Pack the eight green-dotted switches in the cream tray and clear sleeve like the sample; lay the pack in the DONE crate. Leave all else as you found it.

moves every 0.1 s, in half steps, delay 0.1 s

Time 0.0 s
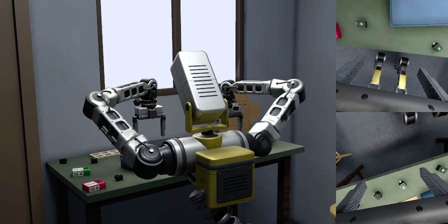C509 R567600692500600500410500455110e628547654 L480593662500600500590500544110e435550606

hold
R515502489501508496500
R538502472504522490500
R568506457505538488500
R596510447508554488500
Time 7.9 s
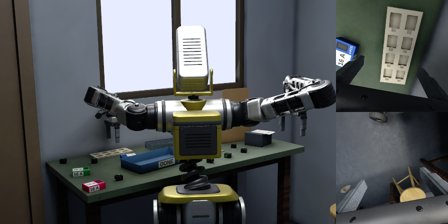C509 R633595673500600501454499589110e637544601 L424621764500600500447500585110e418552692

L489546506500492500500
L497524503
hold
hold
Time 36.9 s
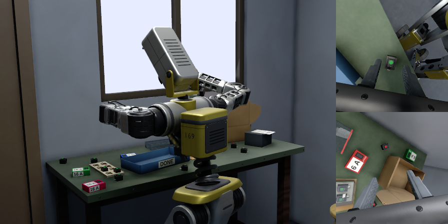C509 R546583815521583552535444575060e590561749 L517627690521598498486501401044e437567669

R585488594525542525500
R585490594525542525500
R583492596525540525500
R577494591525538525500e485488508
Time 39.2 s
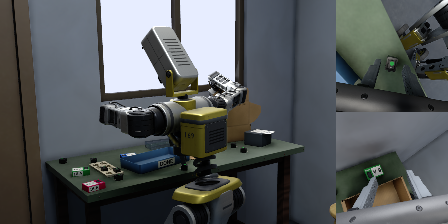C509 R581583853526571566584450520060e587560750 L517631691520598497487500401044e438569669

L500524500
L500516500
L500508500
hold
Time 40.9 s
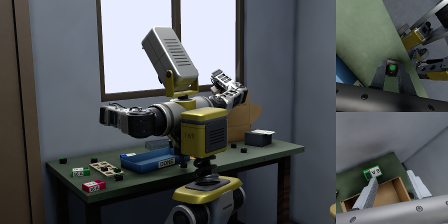C509 R585579853525572565588455515060e588559750 L516630690520598497486500401023e437569668

R599432476509530535500 L396456482500530500500
R606444469511532539500 L388470478500534503500
R613462461514532542500 L384480477500536503500
R612476456515534543500 L383488478500536503500
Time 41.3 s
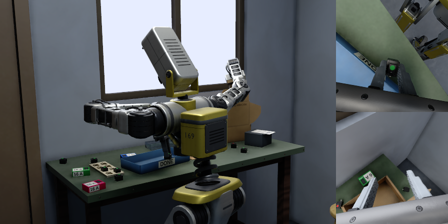C509 R606564848520574564598479494060e590556748 L495620687519598494466501406023e421564656

R609494444514534545500 L383494478499536501500
R601512435511532545500 L383500478499536501500
R585538426511530539500 L383504478499536501500
R569558417508528534500 L383510478499536501500
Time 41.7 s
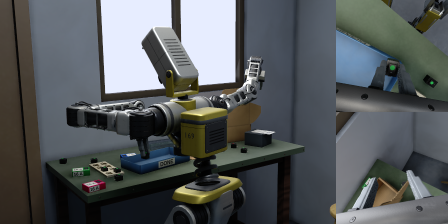C509 R629563836511573568594514470060e598561743 L470618682516598489442500418023e409564638

R559572413505526531500e542604444 L384516480497536500500
R550574414506524529500e536594441 L387522479499534499500
R542572423503520527500 L403530483500530500500
R537562431503518524500 L423536484500524500500
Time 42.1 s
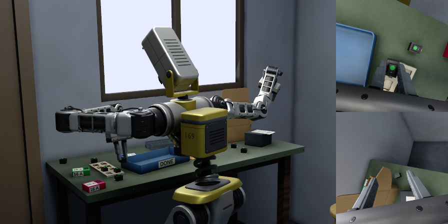C509 R644579815506571570579540453060e610585727 L442622677513598484422500438023e402568620

R527548449502514518500 L450538490500516500500
R518534465499508513500 L474534496500508500500
R508516483499504507500 L492520500
R503506494
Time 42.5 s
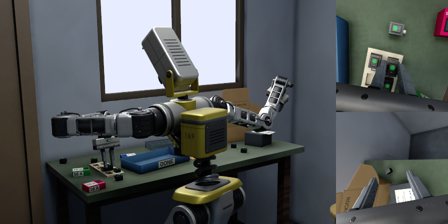C509 R649587806504571571569549447060e611592722 L433629675512598483416500446023e401570617

hold
hold
L499504501500502500500
L496510502
L497514500
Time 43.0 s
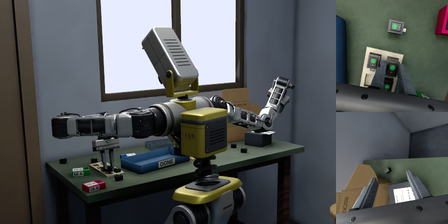C509 R649588805503571570568550446060e611593722 L432630675511598483415500447023e402571617

L500514500
L500514500
L500514500
hold
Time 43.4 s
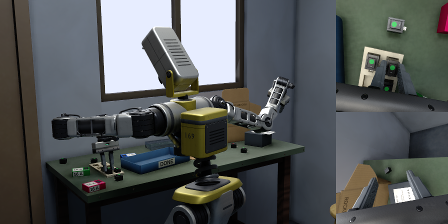C509 R649588805503571570568550446060e611593722 L432633675511598482415500447023e402572618

hold
hold
hold
hold
R485490487493508507484 L501500501500500500510
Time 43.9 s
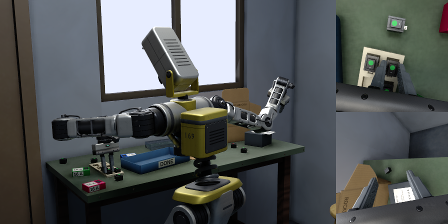C509 R649588805504571570568550446060e611593722 L432634675511598483415500447023e402573618

R466484469485518516500e508494491 L501496501500500500506
R442492451477530525500e513500477 L500478500
R427512435469538531500e518502465 L503458494501500501518
R420526428465544533500e520502456 L523454472507498507500
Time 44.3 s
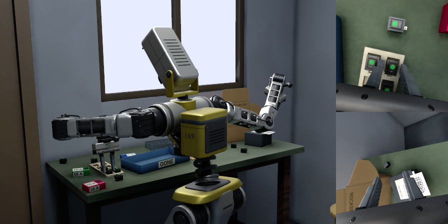C509 R642586799504578563555551434044e612592719 L432633676511598483415500447033e402572618

R418536427465548530500e523496453 L541460448516494512500
R417544425465550527500e521494452 L549478439521492513500
R415552427465550525500e521490452 L546500442519492512500
R417560428464550522500e523480451 L535516458512494508500
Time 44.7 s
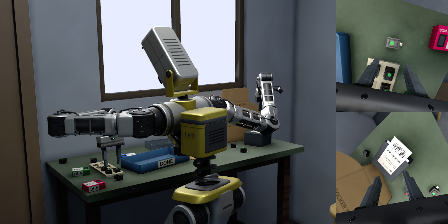C509 R624593784503591540517539410044e617592709 L439624666504600493417500444051e400567608

R418566429464552519500e524468449 L521520476506498505500
R421576432465550515500e523456451 L509512490
R429584439468546512500e522448455 L504506496500500500500
R443588449475538507500e517446467
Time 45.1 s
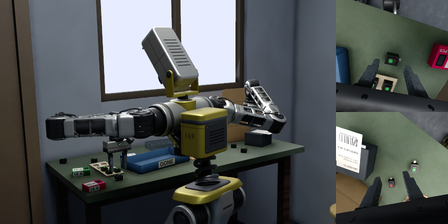C509 R607607769502599515477515404044e622586699 L445627660500600500419499442051e400569604

R460584464482528505500e512452478
R476568479489516503500e507468490
R490550491e503492494
R497526497
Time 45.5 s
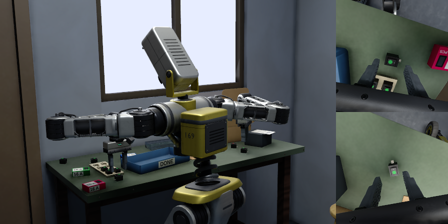C509 R598624761500600500457501410044e624576694 L445628660500600500419500442051e400569604

R500508500500500500500
R500500500
hold
R500502500 L500502500
R500512500500502500500 L500512500
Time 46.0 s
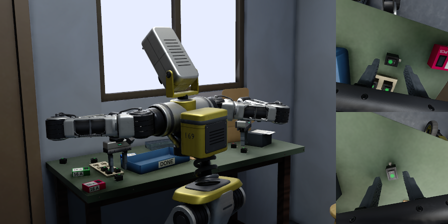C509 R597628760500600500456500410044e624577694 L445628660500600500419500442051e400569604

R499524501 L499524501
R499530501 L499530501
R499528501 L500530500
R500524500 L501524499
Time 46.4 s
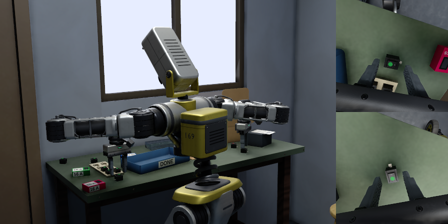C509 R597632760500600500455500411044e624577694 L444632660500600500419500442051e400571604

R500518500 L501516501
L501508501
L500504500
hold
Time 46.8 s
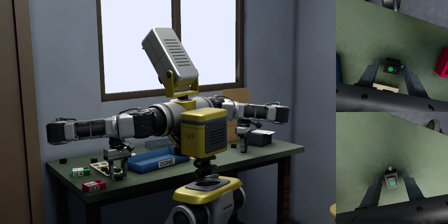C509 R597636761500600500455500410044e624577694 L445636660500600500419500442051e401573604

hold
R500500500500500500474 L500498500500500500474
hold
hold
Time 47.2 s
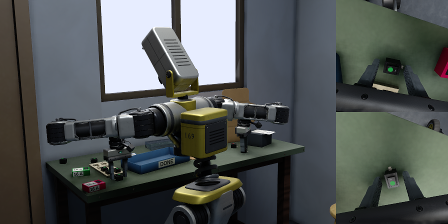C509 R597636761500600500455500410033e624577694 L445636660500600500419500442051e401574604

hold
hold
R500500500500500500493 L500500500500500500493
R500500500500500500504 L500500500500500500504
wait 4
L499474501500502500500
L493448507500508500500
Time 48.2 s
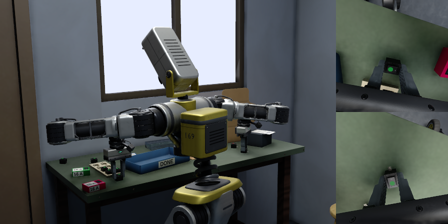C509 R597636761500600500455500410023e624577694 L445634660500600500418500442030e401572604

L480438528500528500500
L466442550500548500500
L458454562500560500500e502472534
Re500508497 L455470565500562500500e501478535
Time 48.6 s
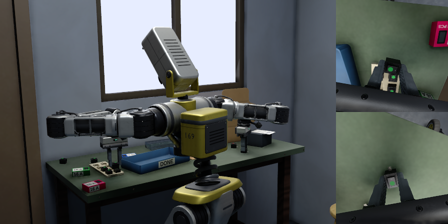C509 R597636761500600500455500410023e624577694 L439623668500600500407500464030e400568606

L455482565500564500500
L455488565500564500500
L455494565503564500500
L455500565503564500500
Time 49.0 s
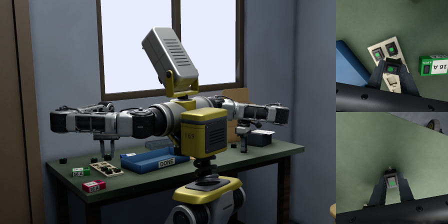C509 R597636761500600500455500410023e624578694 L429619684500600500401500516030e401565617

L457504563501564501500
L457508563501564501500
L455514562500564500500
L455522562500562500500
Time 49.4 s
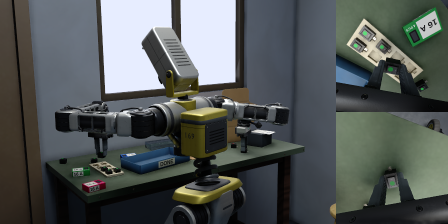C509 R597636761500600500455500410023e624578694 L420620696500600500416500555030e403566624

L461530556501556501500
L469536547501548501500
L478538531501532501500
L488536516501516501500
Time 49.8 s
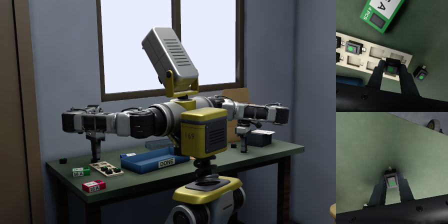C509 R597636761500600500455500410023e624578694 L413627707500600500443501582030e407569634

L495522506
L500506503500502500500
hold
hold
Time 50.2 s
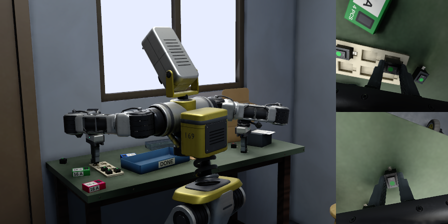C509 R597636761500600500455500410023e624578694 L412630708500600500447500585030e408571636

L501506499
L503510500500502500500
L501514501
L501514501
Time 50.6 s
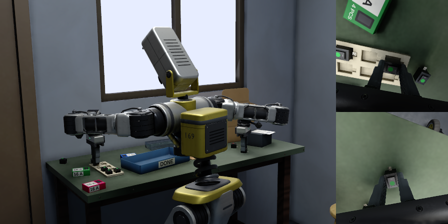C509 R597636761500600500455500410023e624578694 L412632708500600500448500585030e408572636

L500514500
L500512500
L500512500
hold
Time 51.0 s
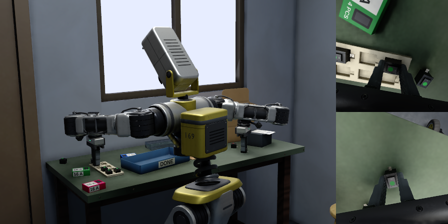C509 R597636761500600500455500410023e624578694 L412635708500600500448500585030e408573637

L500500500
hold
R500496500 L500500500500500500510
R499472499 L500500500500500500506
R489446498500496500500 L500496500
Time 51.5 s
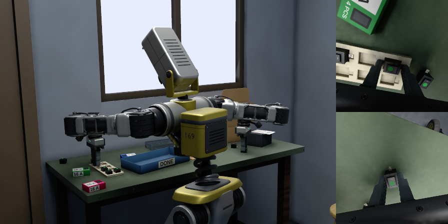C509 R597635761500600500455500410023e624578694 L412635708500600500448500585040e408573637

R459428498500480500500 L500478500
R425422497500462500500 L500454500
R401432494499450501500e492466557 L500434500
R386450495499444501500e487474569 L500426500
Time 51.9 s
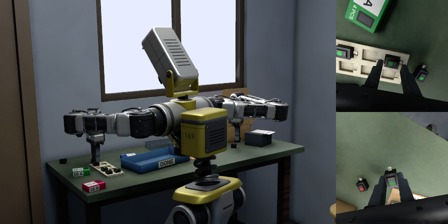C509 R586619760500600501474501404023e624574698 L412628708500600500448500585036e408571637

R379464494500440500500e475488585 L500436500
R376472494500440500500e466490595 L500458500
R375480493499440501500e456488600 L500482500
R374484494499438501500e442490604
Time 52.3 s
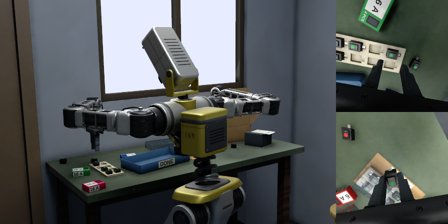C509 R560612759501600500518500402023e619570715 L412617708500600500448500585036e408564636

R374488494499438501500
R374492494500438500500
R374498494501438501500
R374502494500438503500
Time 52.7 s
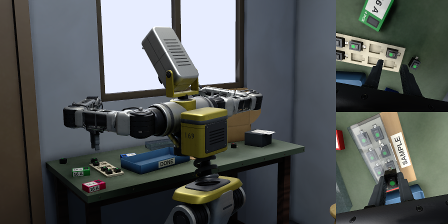C509 R532610757501600500560499420023e604567738 L412616708500600500448500585036e408564637

R374506494499438501500
R376508494500440500500e384486560
R389514495501446501500e396490544
R406520497501454501500e412494529
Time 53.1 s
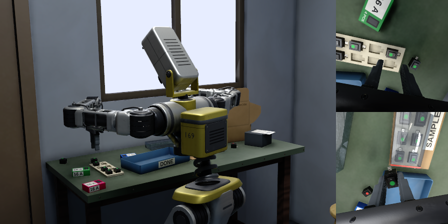C509 R503612756501600500591499459023e574564756 L412616709500600500448500585036e408564637

R435526498500468503500
R462522501500480503500
R484514499
hold
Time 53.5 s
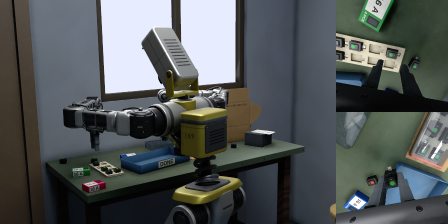C509 R493616756500600500597500476023e566564759 L412616708500600500448500585036e408564637

hold
hold
B500500502
B498500510
B496500522
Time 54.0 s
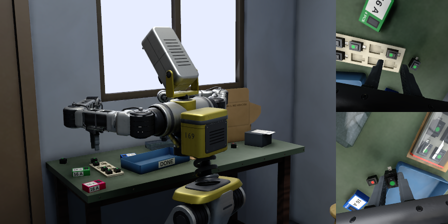C509 R493616756500600500597500476023e565565759 L412616708500600500447500585036e408564636

R499498499 B494500534
L500500497 B493500544
R497500500 B491499553
L499500499500498500500 B489499561
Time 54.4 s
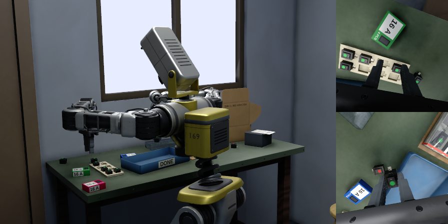C509 R481616750500600499599500487023e555565761 L407616693500600500438500579036e410564624

B488499568
B488499573
R499500499500498500500 L500500497 B487499577
B487499579
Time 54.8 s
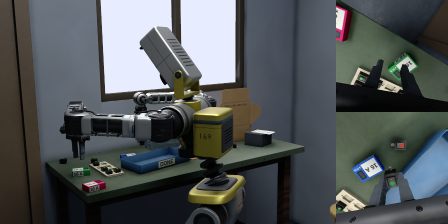C509 R463616736500600499600500508023e533565762 L401616665500600500423500563036e419564599

B487499579
B487499577
B487500573
B488500568
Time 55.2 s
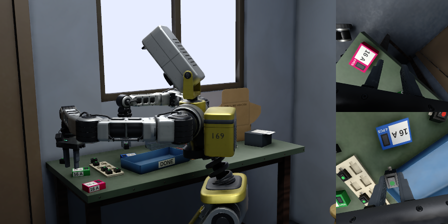C509 R446616716500600499595500531023e508565758 L403616632500600500410500543036e435564572

B490499561
R501500501 L500500503 B491499553
B493500543
B494500533
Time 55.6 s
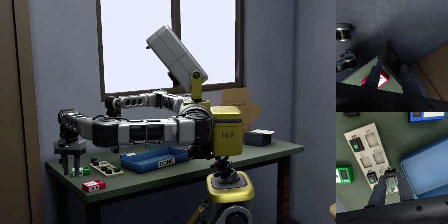C509 R437616698500600500588500548023e489565750 L409616609500600500404500527036e452564554

L499500501 B496500522
R500500503500502500500 B498500511
R500500503 L500500503500502500500
L499500501
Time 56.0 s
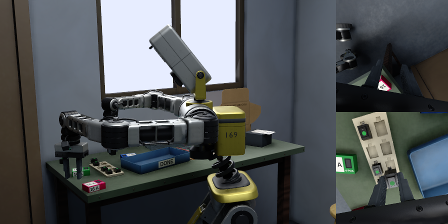C509 R434616693500600500585500552023e483565746 L412616602500600500402500521036e460564548

hold
hold
R497518497 L500500500
R496538496500498500500
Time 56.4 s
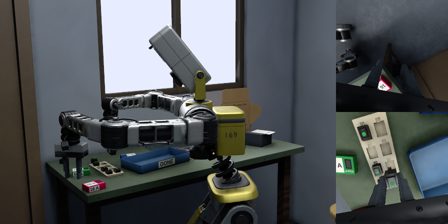C509 R434616693500600500586500552023e483565746 L411616602500600500403500522036e460564549

R496552496
R498556496
R500546497
R500532500
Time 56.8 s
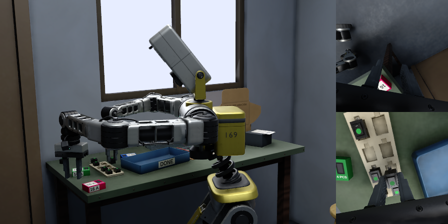C509 R434628692500600500585500552023e482569746 L411616602500600500403500522036e460564549

R500516500
hold
hold
R500506500501498501500
R500512500
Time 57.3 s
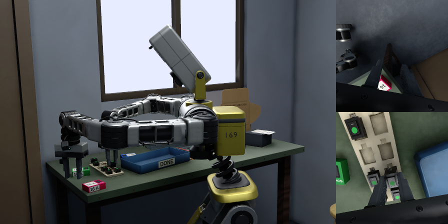C509 R434630692500600500585500552023e482570746 L411616602500600500403500522036e460564549

R500514500500498500500
R500512500
R500512500
R500512500
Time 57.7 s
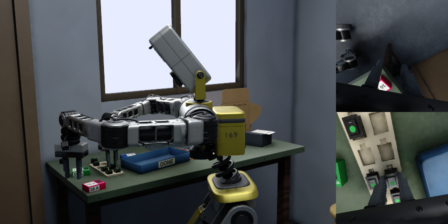C509 R434633692500600500584500554023e481571745 L411616602500600500403500522036e460564549

R500508500
hold
hold
R500500500500500500510
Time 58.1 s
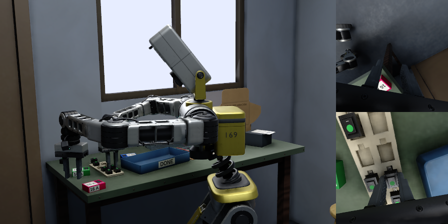C509 R434635692500600500584500554023e481571745 L411616602500600500403500522036e460564549

R500500500500500500506
hold
hold
R500496500
R500478500
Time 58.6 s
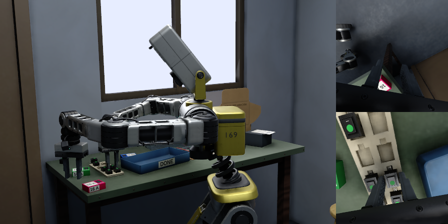C509 R434635692500600500584500554029e481571745 L411616602500600500403500522036e460564549

R497454503500496500515
R484436518500480500500
R471430536500460500500
R460444550500444500500
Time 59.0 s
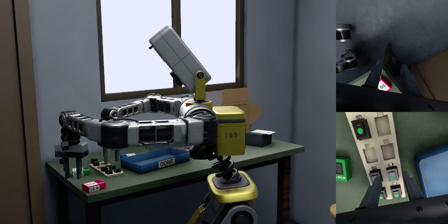C509 R431624695500600500578500562044e482567746 L411616602500600500403500522036e460564549

R456466555500438500500
R454482558500436500500e497490497
R454490558500434500500e496488496
R454498558500434500500
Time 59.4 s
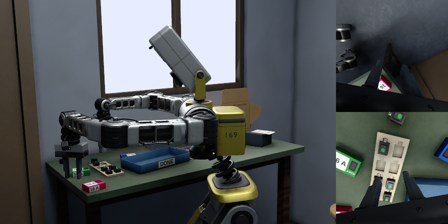C509 R423617705500600500548500588044e482566746 L411616602500600500403500522036e460564549

R455504556501434501500
R455510556501434501500
R455518556501436501500
R459528549500442500500
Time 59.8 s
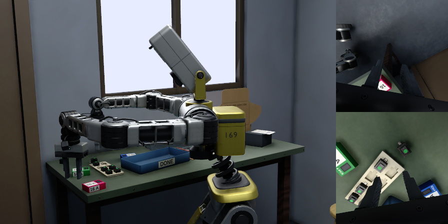C509 R413618717500600500502500600044e480565745 L411616602500600500403500522036e460564549

R465536542500450500500
R477538528501466501500
R488536516501482501500
R495520506
